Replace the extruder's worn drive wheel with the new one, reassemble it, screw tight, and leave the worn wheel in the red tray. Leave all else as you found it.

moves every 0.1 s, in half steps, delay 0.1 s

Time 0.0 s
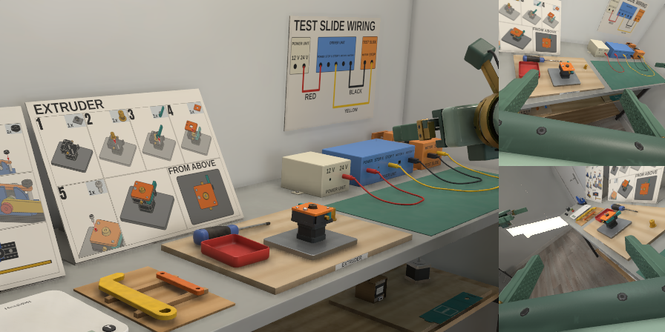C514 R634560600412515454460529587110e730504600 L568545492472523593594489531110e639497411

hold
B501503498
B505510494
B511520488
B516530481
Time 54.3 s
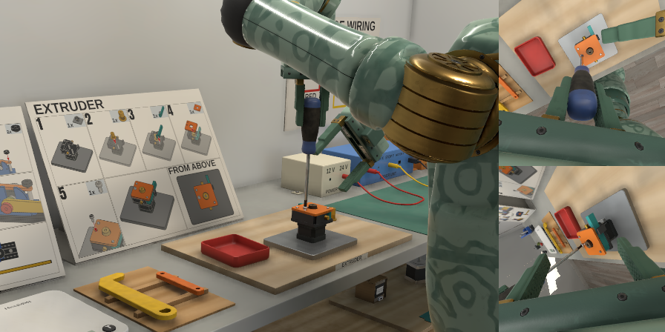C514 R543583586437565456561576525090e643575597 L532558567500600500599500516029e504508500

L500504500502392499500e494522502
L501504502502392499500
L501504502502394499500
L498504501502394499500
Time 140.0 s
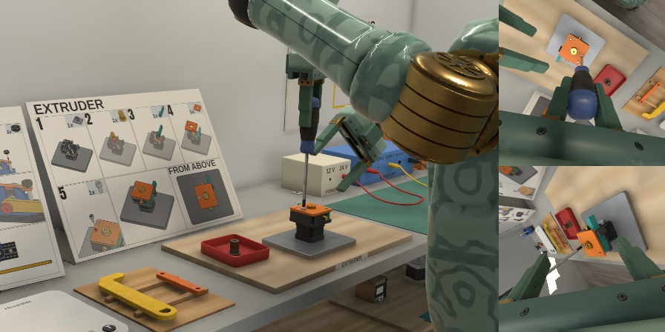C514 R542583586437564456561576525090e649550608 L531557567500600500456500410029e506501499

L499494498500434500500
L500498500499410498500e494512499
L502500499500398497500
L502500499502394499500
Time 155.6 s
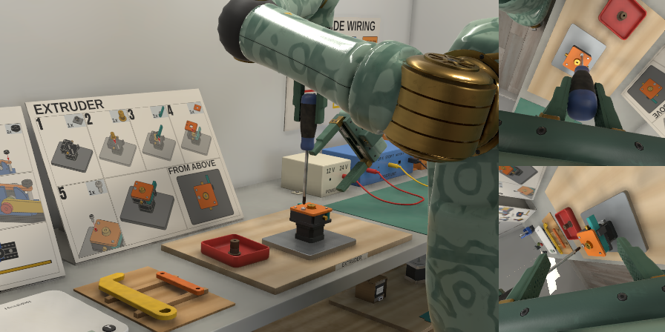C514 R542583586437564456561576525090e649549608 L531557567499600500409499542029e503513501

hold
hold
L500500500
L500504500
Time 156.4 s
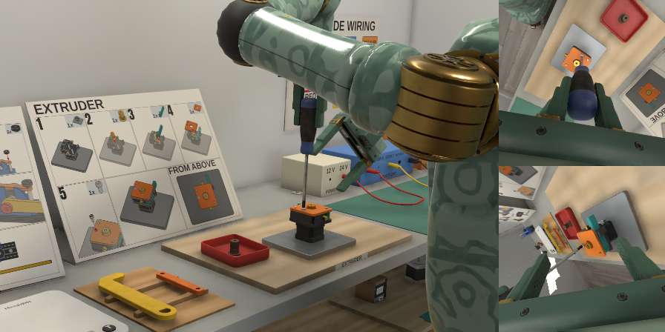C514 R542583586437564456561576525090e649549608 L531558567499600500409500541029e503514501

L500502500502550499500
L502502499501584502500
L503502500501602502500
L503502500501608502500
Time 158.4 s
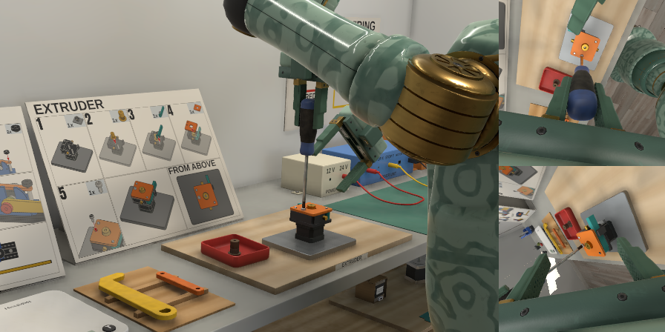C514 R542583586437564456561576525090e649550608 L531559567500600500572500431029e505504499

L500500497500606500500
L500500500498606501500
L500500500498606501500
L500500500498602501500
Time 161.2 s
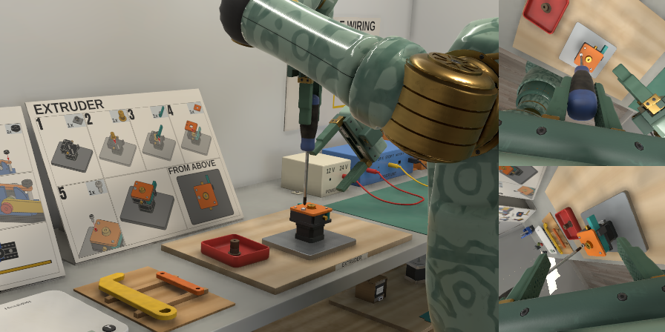C514 R542583586437564456561576525090e649549608 L531557567501600500537499593029e504508500

L502498499500394500500
L500500500500394500500
L499500498499394498500
L499498498499394498500
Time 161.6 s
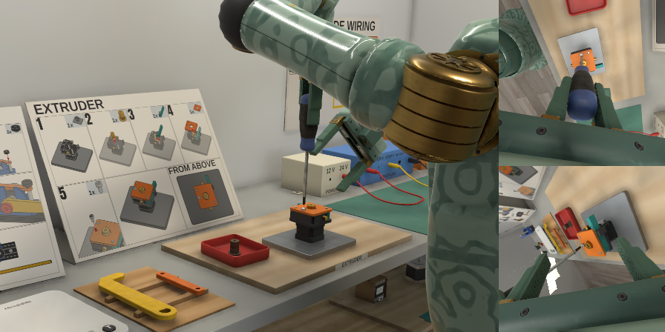C514 R542583586437564456561576525090e649549608 L531557567500600500462499593029e503510500

L499498498500394500500
L502498499500400500500
L502500499502436499500
L502498499502474499500
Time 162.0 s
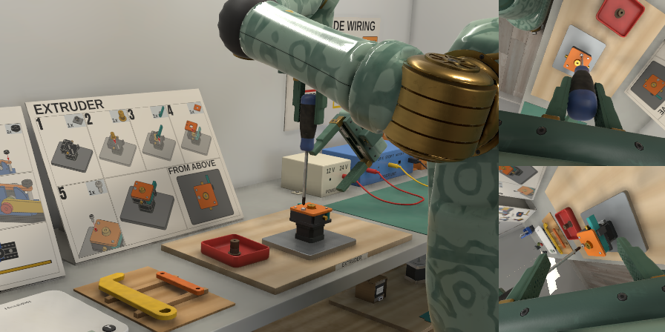C514 R542583586437564456561576525090e649549608 L531557567499600500411500545029e503512501

L500498497500496500500
hold
L500500500
L500502500
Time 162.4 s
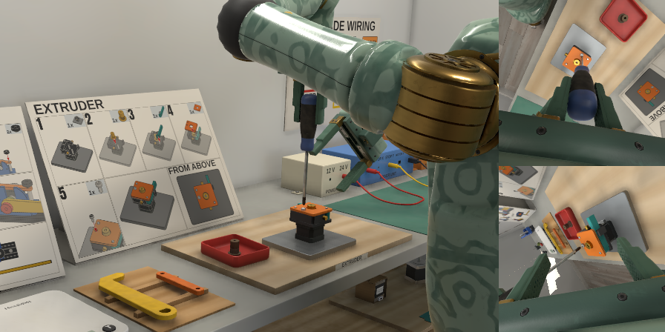C514 R542583586437564456561576525090e649549608 L531557567500600500409500541029e503513501

L500506497
L500508497
L500508497
L502508499500504500500
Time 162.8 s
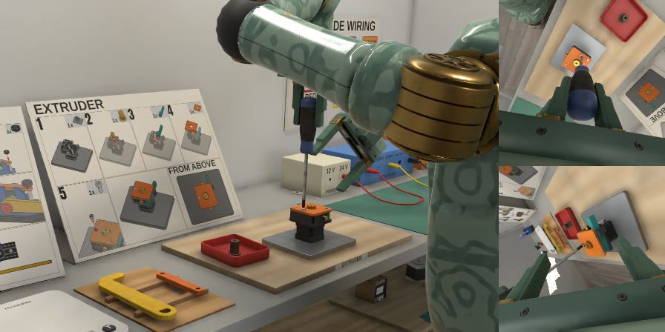C514 R542583586437564456561576525090e649549608 L531558567500600500409500541029e503513501

L502508499500516500500
L502508499501550502500
L500510500500584500500
L500512500498600501500
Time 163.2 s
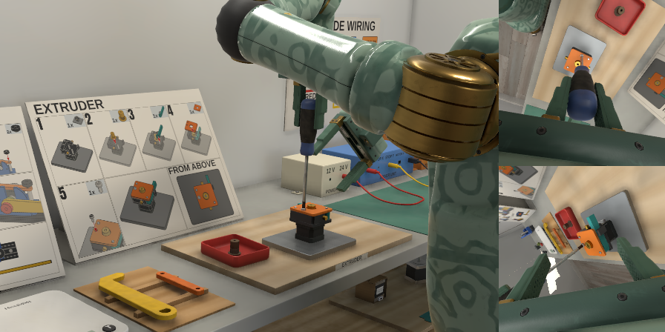C514 R542583586437564456561576525090e649549608 L531559567499600501421499561029e502513501

L500514500498604501500
R500500500 L502514499500604500500
L500514500500604500500
L502516499498606501500e500506503
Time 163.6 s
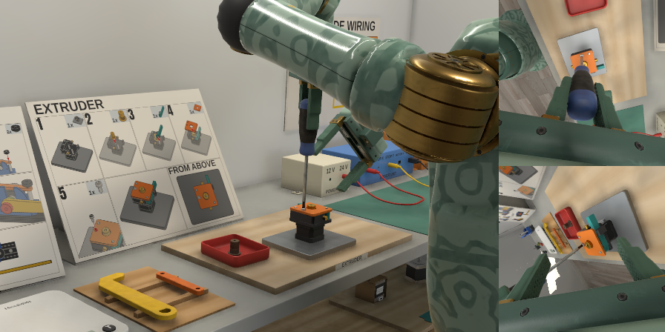C514 R542583586437564456561576525090e649549608 L531559567500600501482499598029e503510500

L503516500498606501500e500502500
L502516499498606501500
L500516500499606498500
L500516500497608500500
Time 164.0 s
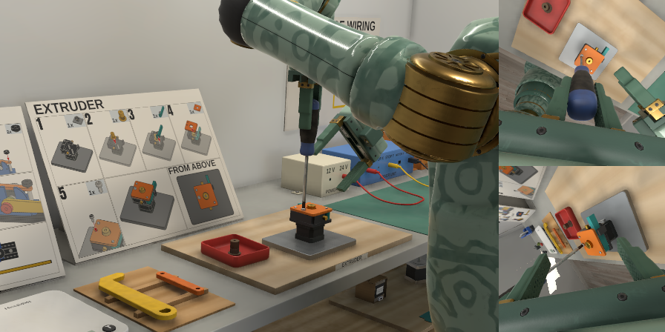C514 R542583586437564456560576525090e649549608 L531559567500600501552499585029e503508500

L502516499497604500500
L502516499498586501500
L502516499500562500500
L502514499499536498500
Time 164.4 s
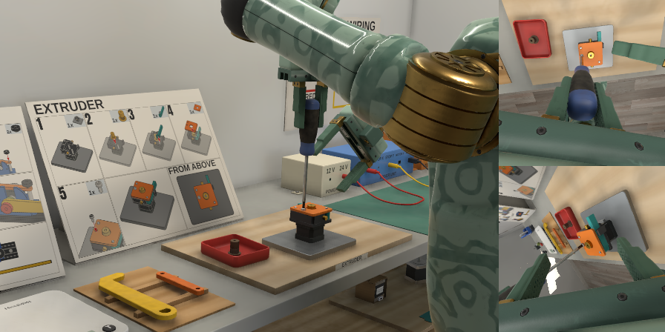C514 R542583586437564456561576525090e649549608 L531559567500600501592500539029e504506499

hold
hold
hold
L502508499499498498500
R500500500500500500470 L502502499499490498500
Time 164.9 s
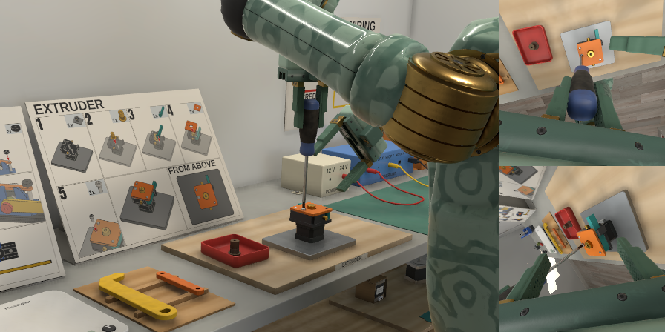C514 R542583586437564456561576525090e649549608 L531559567500600501595500531029e504506499

R497498500502498503500 L502492499499490498500
R496492498507494507500 L502484499
R495486493514488512500 L502478499
R491482491521484517500 L500476497
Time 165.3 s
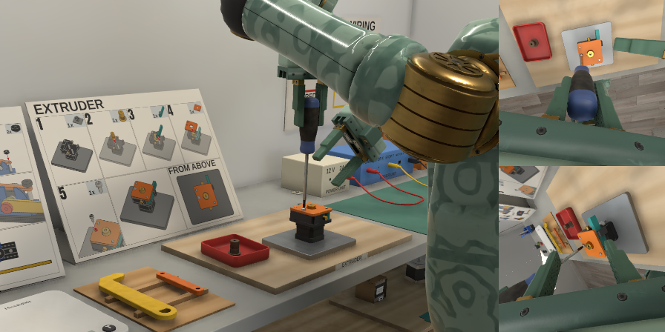C514 R542583586437564457558576527060e649549608 L531557567501600500593499536029e504505499

R489482491524482520500 L493476497505498494500
R487480492525480522500 L485476496511496488500
R487480492525480522500 L477486492518494480500
R487478492526480523500 L472496491522492475500
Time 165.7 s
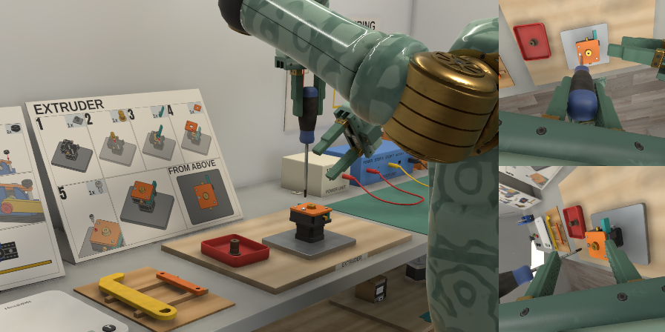C514 R540579585433562458543578546060e648549608 L530553567505600504592494538029e502504496

R489478491525482522500 L466502490522490472500
R489480491525482522500 L467502491522492472500
R489478491525480522500 L469504490525492473500
R489478491525480522500 L467502491525492473500
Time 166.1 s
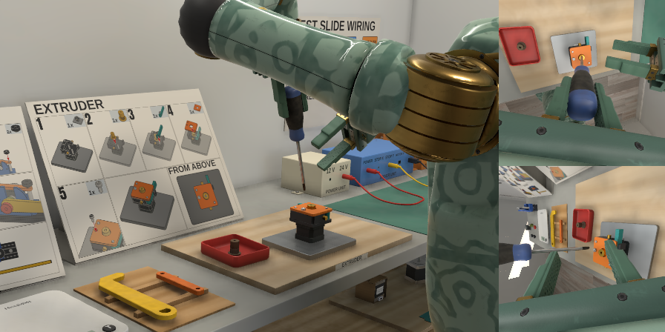C514 R537575583429558460523573565060e648549608 L523553565522595520587471540029e490512485

R489478491525480522500 L466502490524492471500e461566444
R490480492525480522500 L467500491522492472500
R491480491524480524500 L467502491523492474500
R490478490524480524500 L470500492522492475500
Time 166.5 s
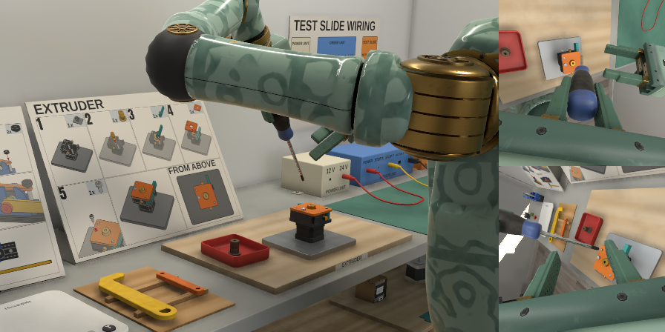C514 R535570581426554459502562579060e647549608 L517553563538584538576448538029e482525473

R490478490525482522500 L477500492516494481500
R489478491525482522500 L484498494511496488500
R489478491525480522500
R490478490525480522500
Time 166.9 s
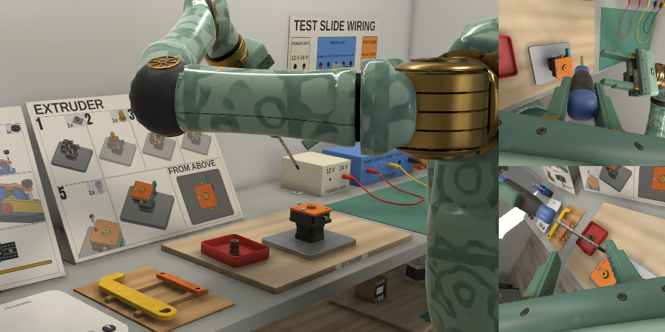C514 R532566579423549458481545587060e646550608 L511553562547573550567434534029e479534465

R490478490525480522500
R490478490525480522500
R490478490525480522500 L502500499502500499500
R490480490525482522500
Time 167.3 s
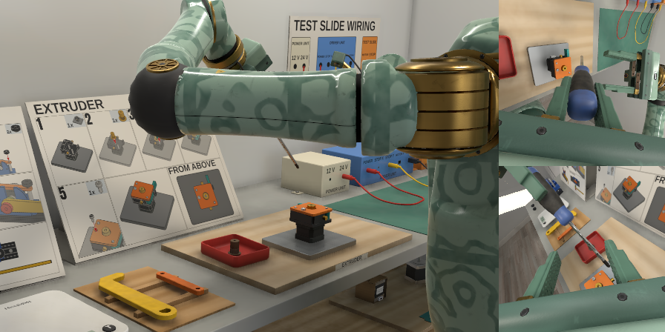C514 R530562577422544455463524590060e644550608 L511553562547572550566433534029e479534465

R490480490523482523500
R490478490523480523500
R490478490525480522500
R491480491524482520500
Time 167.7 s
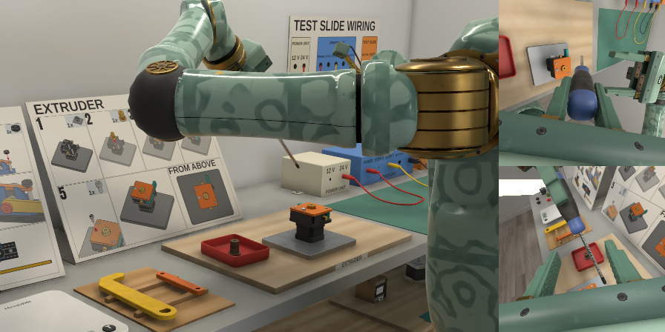C514 R528558575422540452448501586060e641551608 L511553562548572551566432533029e479534464

R494486492516488516500
R497490495510492510500
hold
R499496498503498500500
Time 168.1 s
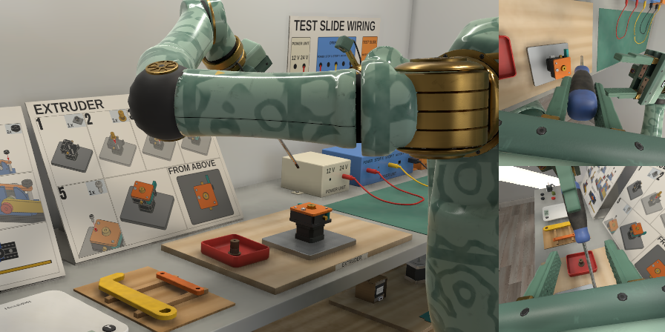C514 R526555574422537449441485579060e639552608 L511553562548572551566432533029e479534464

hold
R502500499
R502500499498500501488
R495502496
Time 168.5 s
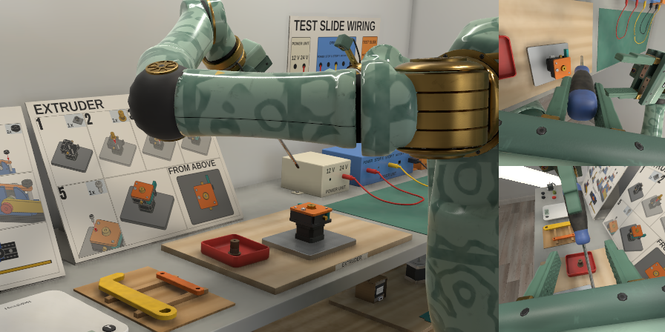C514 R526554574423537449440483579060e639551608 L511553562548572551566432533029e479534464

R486506490500498500500
R472512481500498497500
R463516475500496497500
R460516474499498498500
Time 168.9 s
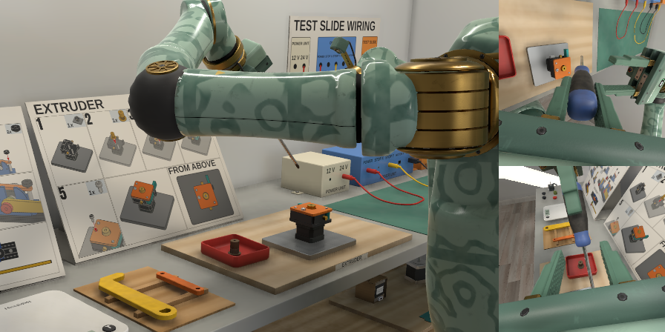C514 R523556572423537448439484578048e635552608 L511553562548572551566433533029e479534464

R466516475499498498500
R471514479
R476512483
R484508487
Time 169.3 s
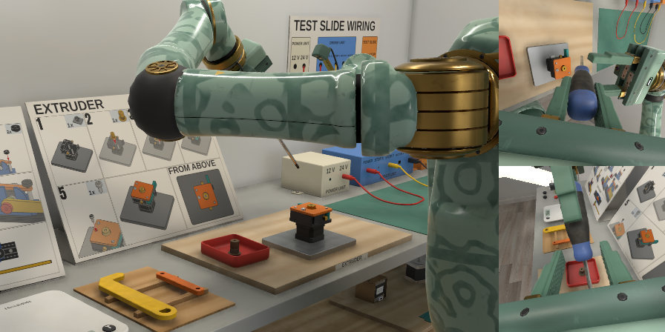C514 R516559567425538446438485577048e627554606 L511553562548572551566432533029e479534464

R490504492
R497502495
hold
hold
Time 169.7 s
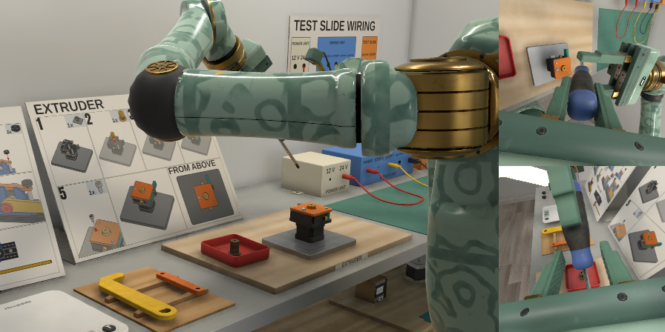C514 R513561565425538446438485577048e624555606 L511553562548572551566432533029e479534464

R500498500500500500460
R500498500500500500460
R502498499500500500460
R502500499500500500490
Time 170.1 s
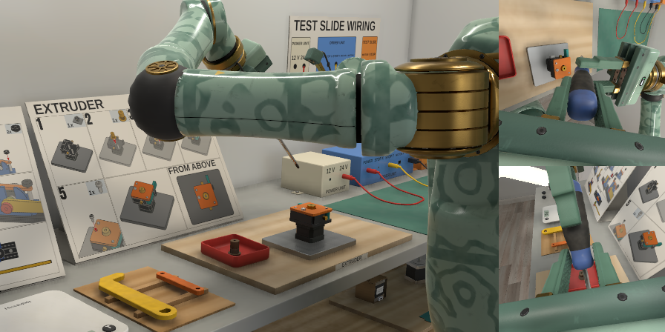C514 R513561565425538446438485577026e624555606 L511553562548572551566432533029e479534464

R502500499500500500490
R502498499500500500490
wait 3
R500500500
hold
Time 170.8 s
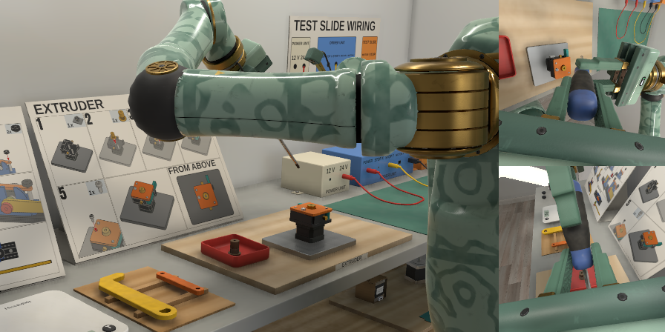C514 R513561565425538446438485577026e624555606 L511553562548572551566432533029e479535464

hold
R502498499
L502498499500500500531
hold
hold
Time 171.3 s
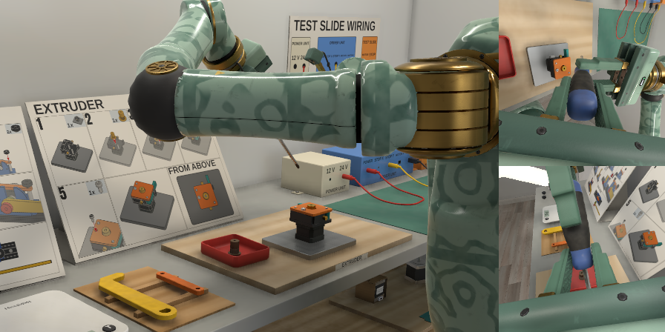C514 R513561565425538446438485577026e624555606 L511553562548572551566432533044e479534464

hold
L497494495
L492486489
L482470478
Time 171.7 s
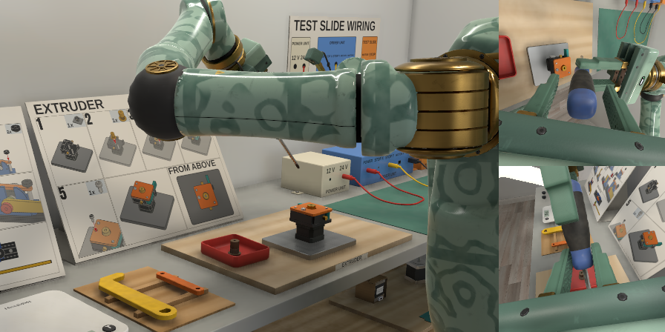C514 R513561565425538446438485577026e624555606 L511553561548572551566432533060e479534464

L473454468
R498504501502500499500 L465444456
R495512503504500495500 L464444445
R487526506507498485500 L467450435500500500540
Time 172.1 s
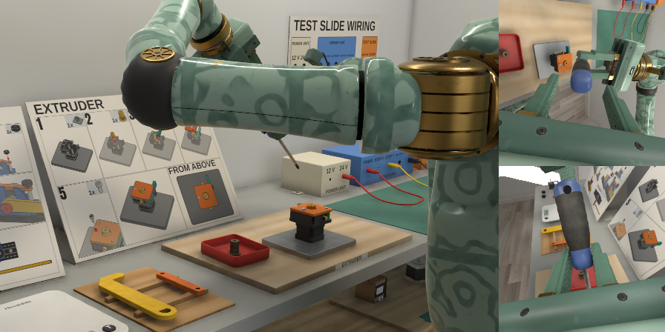C514 R513562565425539447438485577026e624555606 L505543554548572551566432533060e477530459

R479542512513498476500 L470458426500500500540
R475556517517496471500 L473466423498500501540
R473560521519496467500 L475468422498502501517
R473562521520496466500 L481474435
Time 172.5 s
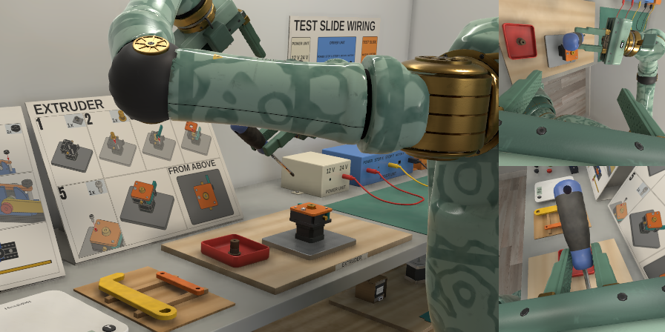C514 R508571568434556449433489574026e617551605 L498535539547572551566433534110e476526447

R473562521520496466500 L487482453
R473566521519498467500 L493490473
R474572523520498469500
R476584522518496470500 L502498499500500500500
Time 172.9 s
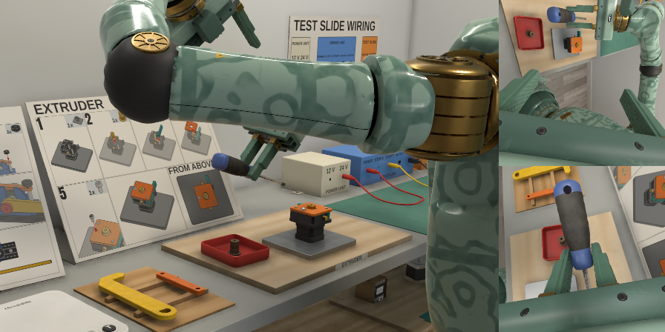C514 R502585573452576456430496571026e603545601 L496532530548572551566433533110e476525438

R478596520517496471500
R480598517516498474500
R485588513515498480500
R490570510510498486500
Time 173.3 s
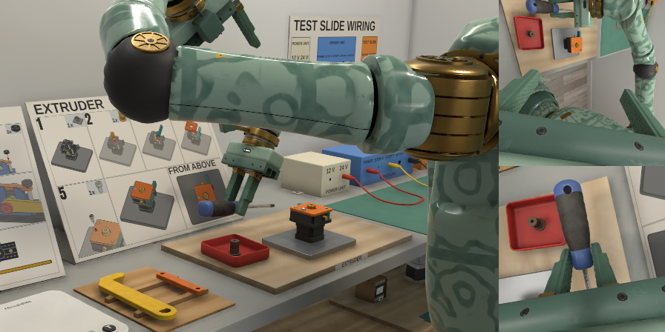C514 R498605577469588465427502569026e588545591 L496532531547572551566433533110e477525438

R495552503505500494500
R498532501
R502520499
R502508499
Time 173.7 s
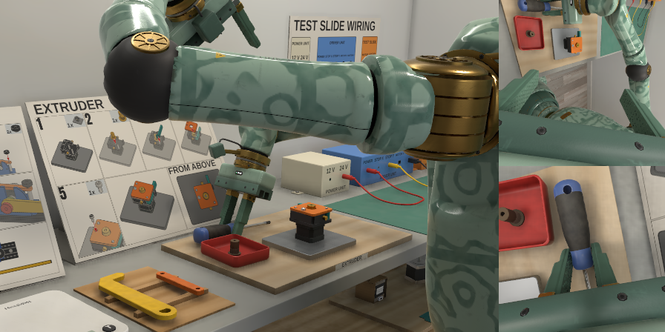C514 R497614578473591468427503568026e581549583 L496532531548572551566433533110e476525438

hold
R502506499
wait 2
R502506499499500498522
hold
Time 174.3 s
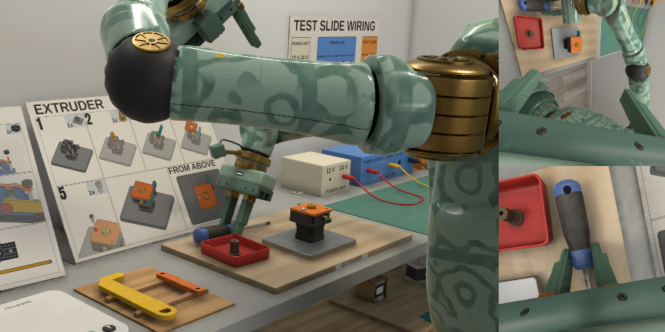C514 R497614578473591468427502568026e581549583 L496532531548572551566433533110e477525438

hold
hold
R500502500
R500492500
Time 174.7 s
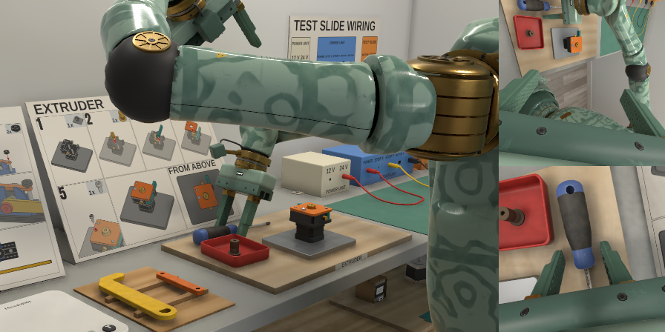C514 R497614578473591468427502568048e581549583 L496532530547572551566433533110e477525438

R502472499
R504444499
R515426504500500500540
R527416511500500500540
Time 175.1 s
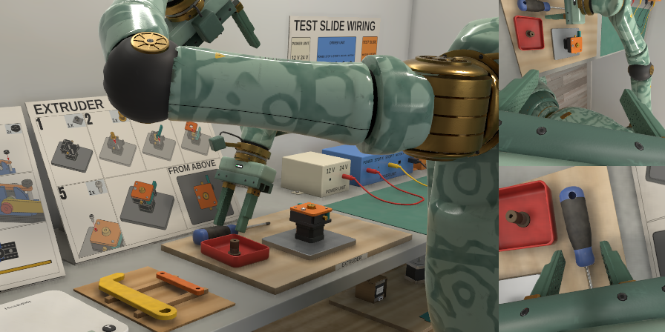C514 R497609578473591468427503568048e582546586 L496532531548572551566433533110e476525438

R541416517500500500540
R552418522500500500522
R563424527
R573432532
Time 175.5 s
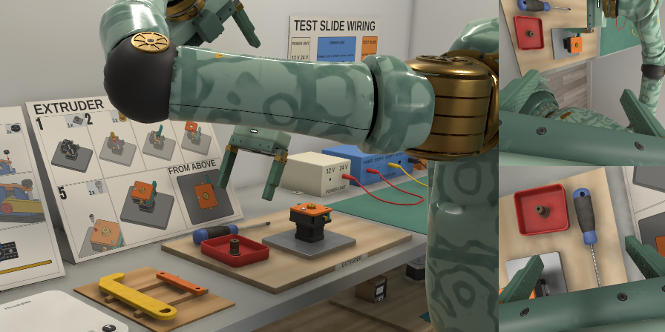C514 R504592581473591469427502569110e591537595 L496532531548572551566433533110e477525438

R579442533
R579448533
R568458528
R550470519
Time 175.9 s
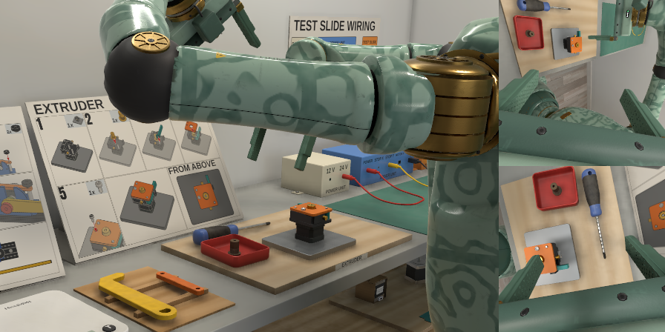C514 R519579588473591469427502569110e607530604 L496532531548572551566433533110e476525438

R528482509
R512492504
hold
hold
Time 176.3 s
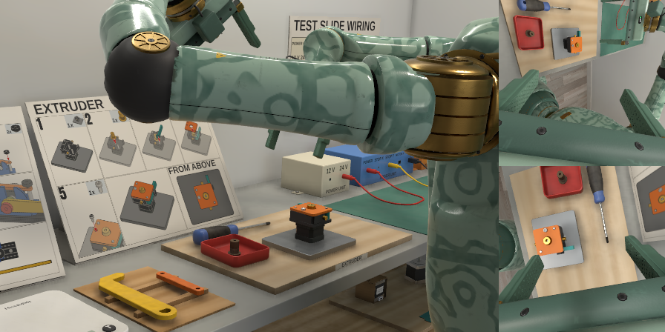C514 R526575591473591468427502569110e613528607 L496532531548572551566433533110e477525438

hold
hold
hold
hold
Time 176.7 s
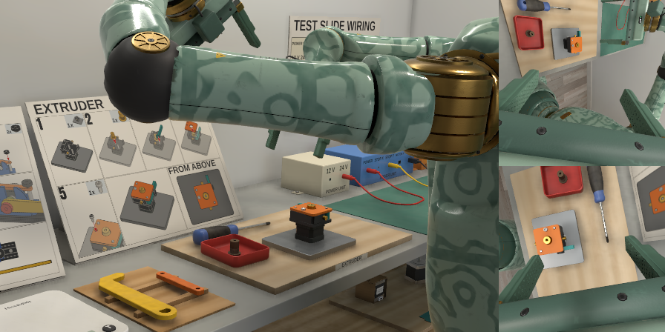C514 R526575591473591468427502569110e613528607 L496532531548572551566433533110e477525438

hold
hold
hold
hold
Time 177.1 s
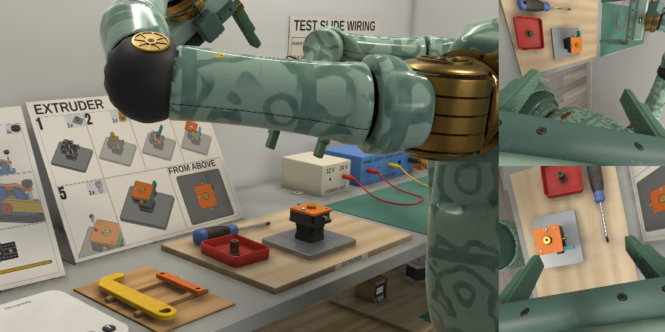C514 R526575591473591468427502568110e613528607 L496532531548572551566433533110e477525438

done
